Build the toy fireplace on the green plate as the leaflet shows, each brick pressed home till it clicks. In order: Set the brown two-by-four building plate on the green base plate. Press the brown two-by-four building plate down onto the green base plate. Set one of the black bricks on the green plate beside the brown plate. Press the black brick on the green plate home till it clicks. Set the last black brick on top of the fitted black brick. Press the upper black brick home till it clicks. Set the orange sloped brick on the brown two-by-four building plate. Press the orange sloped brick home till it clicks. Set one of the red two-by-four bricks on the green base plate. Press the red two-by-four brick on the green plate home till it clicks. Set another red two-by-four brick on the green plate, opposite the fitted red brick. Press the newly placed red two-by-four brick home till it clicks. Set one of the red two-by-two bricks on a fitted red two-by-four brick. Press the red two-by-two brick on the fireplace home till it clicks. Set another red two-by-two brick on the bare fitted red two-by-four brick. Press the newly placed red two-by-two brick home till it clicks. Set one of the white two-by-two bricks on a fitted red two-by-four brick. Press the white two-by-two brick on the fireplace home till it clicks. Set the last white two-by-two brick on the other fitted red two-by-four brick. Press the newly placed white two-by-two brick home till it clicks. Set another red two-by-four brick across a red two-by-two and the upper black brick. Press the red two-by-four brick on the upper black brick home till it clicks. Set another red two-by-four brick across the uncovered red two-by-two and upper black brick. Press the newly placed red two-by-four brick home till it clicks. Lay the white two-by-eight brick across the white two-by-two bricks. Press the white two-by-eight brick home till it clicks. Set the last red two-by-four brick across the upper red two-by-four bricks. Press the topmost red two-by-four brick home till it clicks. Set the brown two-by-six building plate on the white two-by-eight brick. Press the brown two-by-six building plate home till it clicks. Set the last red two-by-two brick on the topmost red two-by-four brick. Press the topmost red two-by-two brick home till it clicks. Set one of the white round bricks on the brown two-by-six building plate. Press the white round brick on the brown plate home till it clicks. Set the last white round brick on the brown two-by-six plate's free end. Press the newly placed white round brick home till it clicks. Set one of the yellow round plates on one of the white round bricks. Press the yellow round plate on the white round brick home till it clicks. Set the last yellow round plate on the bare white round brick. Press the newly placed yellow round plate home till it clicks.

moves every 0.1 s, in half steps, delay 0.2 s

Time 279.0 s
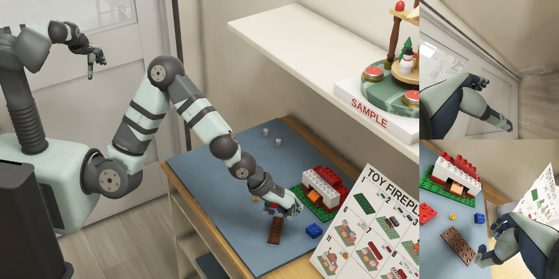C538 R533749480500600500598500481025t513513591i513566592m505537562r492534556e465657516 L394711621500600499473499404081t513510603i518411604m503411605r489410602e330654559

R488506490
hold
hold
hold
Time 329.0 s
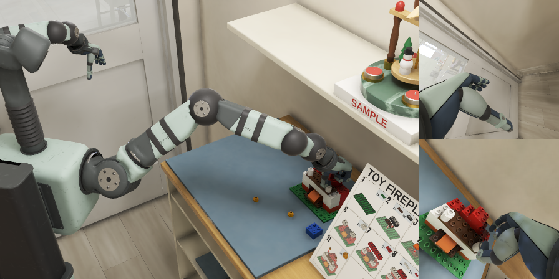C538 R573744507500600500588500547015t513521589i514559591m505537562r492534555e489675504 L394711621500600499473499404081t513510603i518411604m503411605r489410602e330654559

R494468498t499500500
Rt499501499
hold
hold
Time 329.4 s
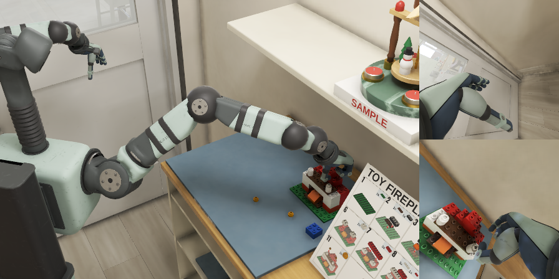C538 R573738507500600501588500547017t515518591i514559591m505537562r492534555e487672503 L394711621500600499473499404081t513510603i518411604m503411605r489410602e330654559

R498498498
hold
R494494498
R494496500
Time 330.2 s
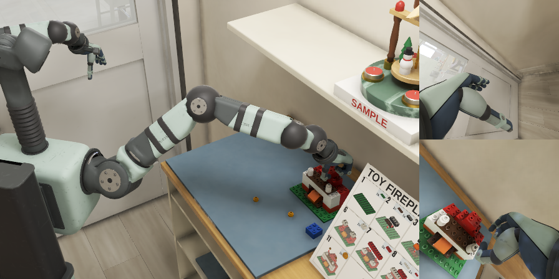C538 R573738507500600501588500547016t514519590i514559591m505537562r492534555e487672504 L394711621500600499473499404081t513510603i518411604m503411605r489410602e330654559

R482490500t500501500i500499500
R464484502
R438486509
R412494513e448466554
R394510517e443468565
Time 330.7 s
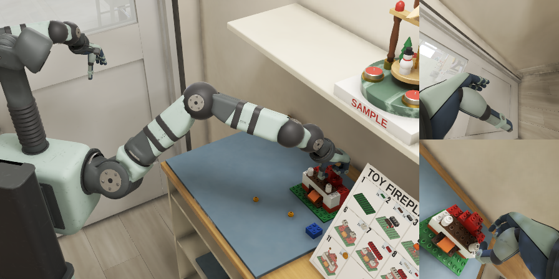C538 R570737508500600501588500547016t514520590i514559591m505537562r492534555e484669505 L394711621500600499473499404081t513510603i518411604m503411605r489410602e330654559

R388526517500498500500e441474563
R386540517
R388546515
R392546515
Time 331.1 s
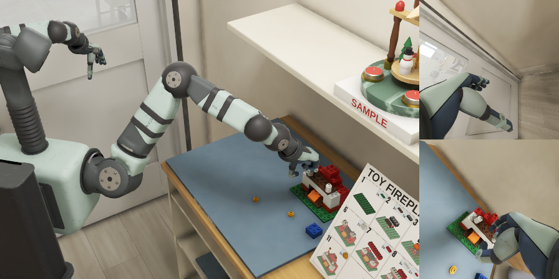C538 R552738511501600500588499548015t514520590i514559591m505537562r492534555e471662518 L394711621500600499473499404081t513510603i518411604m503411605r489410602e330654559

R402542513
R428532509
R456522504
R480512502
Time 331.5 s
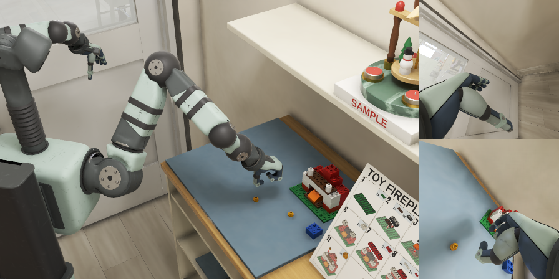C538 R526749515501600500587499549015t514520590i514559591m505537562r492534555e461660527 L394711621500600499473499404081t513510603i518411604m503411605r489410602e330654559

hold
R498498498
hold
hold
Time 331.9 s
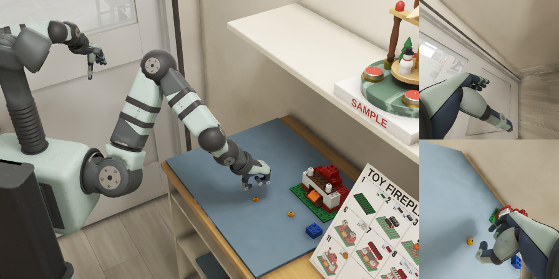C538 R520752516500600500587500549015t514520590i514559591m505537562r492534555e459660529 L394711621500600499473499404081t513510603i518411604m503411605r489410602e330654559

hold
hold
R500500500
hold
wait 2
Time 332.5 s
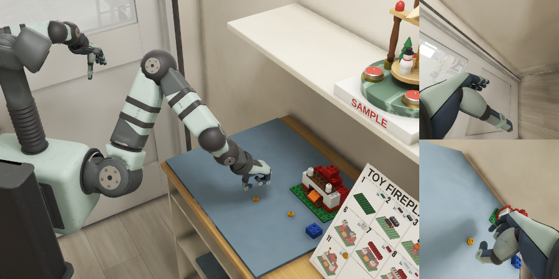C538 R520752516500600500587500549015t514520590i514559591m505537562r492534555e459660528 L394711621500600499473499404081t513510603i518411604m503411605r489410602e330654559

R494528498
R490556498500500498500e540528510
R492560498
R496550498
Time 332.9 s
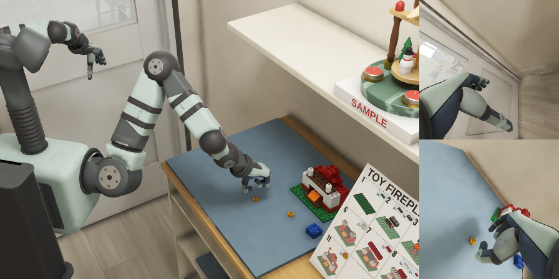C538 R520756516500600500587500549015t514520590i514559591m505537562r492534555e461661529 L394711621500600499473499404081t513510603i518411604m503411605r489410602e330654559

R498534498
R498518498
R496508498
hold
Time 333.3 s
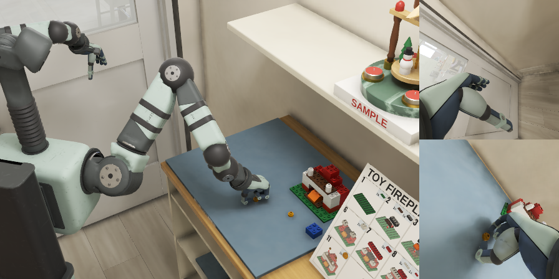C538 R520766516500600500587499549015t514520590i514559591m505537562r492534555e469666529 L394711621500600499473499404081t513510603i518411604m503411605r489410602e330654559

hold
hold
R502502500
R504506500
hold
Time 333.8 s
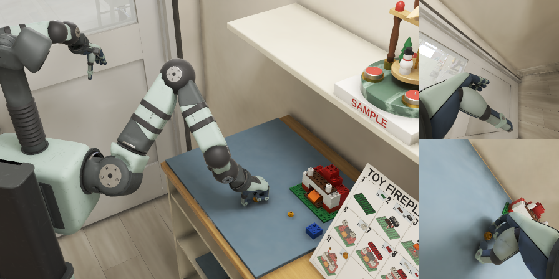C538 R520767516501600500587499549015t514520590i514558591m505537562r492534555e470667529 L394711621500600499473499404081t513510603i518411604m503411605r489410602e330654559

Ri500501501
hold
Ri500502501
Rt500502501i500499501
Rt500505501i500496501
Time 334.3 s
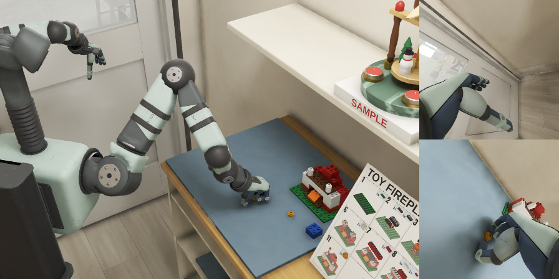C538 R520767516501600500587499549015t514520590i514558591m505537562r492534555e471668529 L394711621500600499473499404081t513510603i518411604m503411605r489410602e330654559

Rt500508500
R500506500500500502500t500510500i500495500
R498506498t501503500i501495500
Rt501501500i501495500
hold
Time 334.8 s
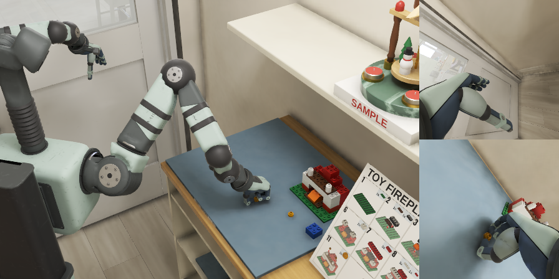C538 R521767516500600501587499549007t514526590i515555591m505537562r492534555e471668529 L394711621500600499473499404081t513510603i518411604m503411605r489410602e330654559

Rt500501500i500496500
Rt500499500i500499500
Rt500501499i500497499m500500498r500500498
Rt500502499m500500497
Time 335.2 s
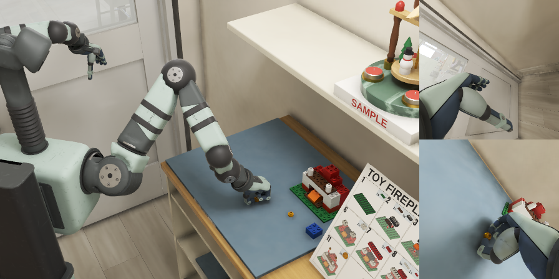C538 R521767516500600501587499549006t514526590i515552591m505537562r492534555e471668529 L394711621500600499473499404081t513510603i518411604m503411605r489410602e330654559

Ri501496499r500500497
Rm500500497
Rr500500498
Rt501502500m500500497r500500498
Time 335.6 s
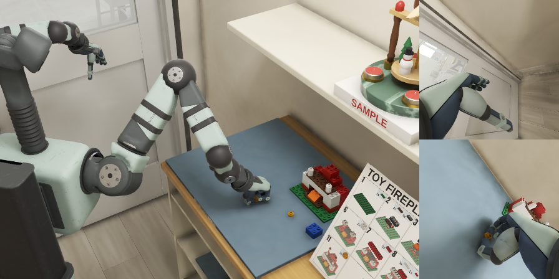C538 R521767516500600501587500549005t514526589i515551590m505537559r492534553e471668529 L394711621500600499473499404081t513510603i518411604m503411605r489410602e330654559

Rr500500498
R496502498
R496494498m500500498r500501498
R496482498
R500460500t500503499i500496499
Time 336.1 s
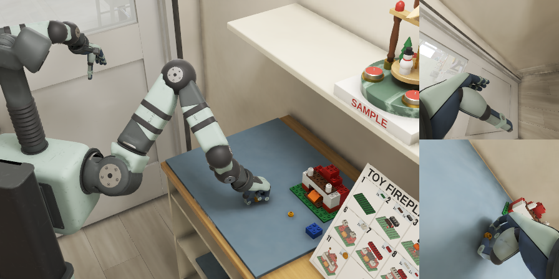C538 R521767516500600501587500549005t515527590i516551591m505537556r492534550e471668529 L394711621500600499473499404081t513510603i518411604m503411605r489410602e330654559

R506444502
R526434504t500504499r499501499
R552430508
R578430511
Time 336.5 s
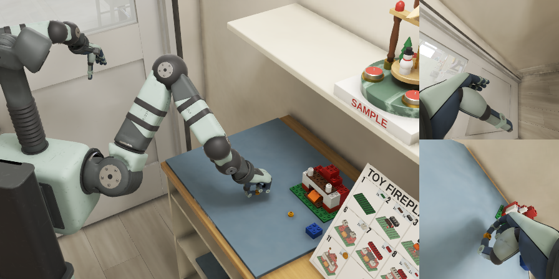C538 R521760516500600500587500549005t515526590i515550591m505537555r492535549e466664529 L394711621500600499473499404081t513510603i518411604m503411605r489410602e330654559

R598432515
R606442517
R602454515
R584476513
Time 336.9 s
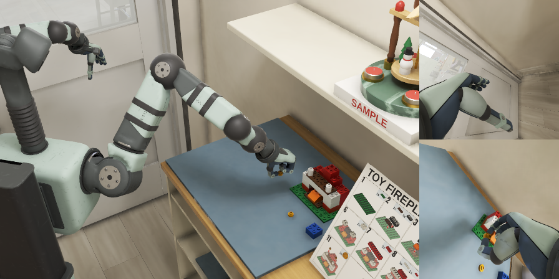C538 R541744519500600500588500548005t515526590i515550591m505537555r491536548e465662527 L394711621500600499473499404081t513510603i518411604m503411605r489410602e330654559

R564498509500498498500
R538510506
R516512502e520520502
R502506500
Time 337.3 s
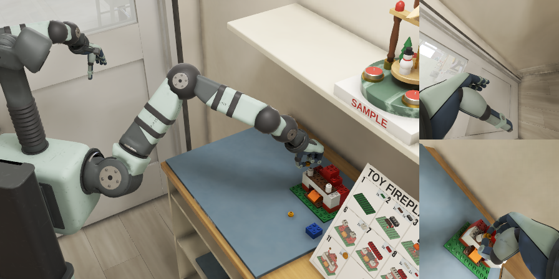C538 R558740522500600500587500549005t515526590i515550591m505537555r491536548e475666521 L394711621500600499473499404081t513510603i518411604m503411605r489410602e330654559

hold
hold
hold
R498498498498500492500
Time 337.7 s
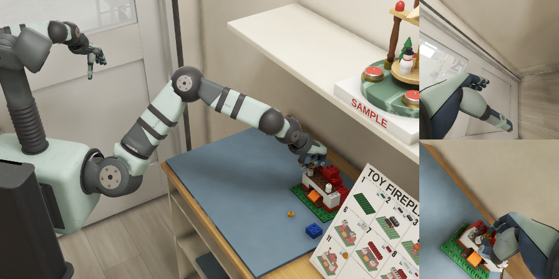C538 R559742522500600500587500549005t515526590i515550591m505537555r491536548e477668521 L394711621500600499473499404081t513510603i518411604m503411605r489410602e330654559

R498498498496502484500
R496498498494502480500
R496498498492500480500
hold
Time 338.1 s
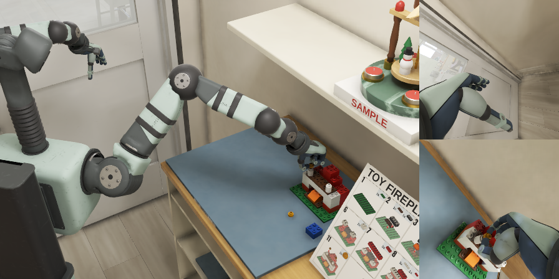C538 R560742522508600498588494548005t515526590i515550591m505537555r491536548e475668523 L394711621500600499473499404081t513510603i518411604m503411605r489410602e330654559

hold
hold
hold
R494500500
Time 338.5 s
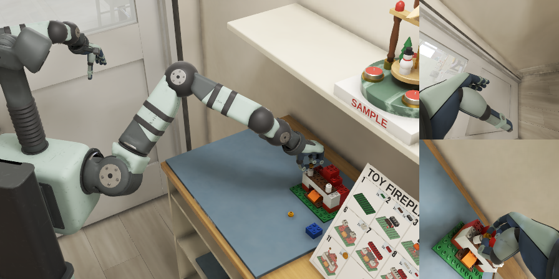C538 R560742522514599495587490548005t515526590i515550591m505537555r491536548e473668527 L394711621500600499473499404081t513510603i518411604m503411605r489410602e330654559

R492502500
R496504498
R500504498
R502504498
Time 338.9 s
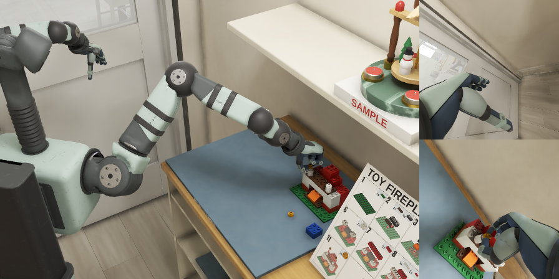C538 R559742522514599495587490548005t515526590i515550591m505537555r491536548e473668527 L394711621500600499473499404081t513510603i518411604m503411605r489410602e330654559

R502502498
R498500498
R496500498
hold
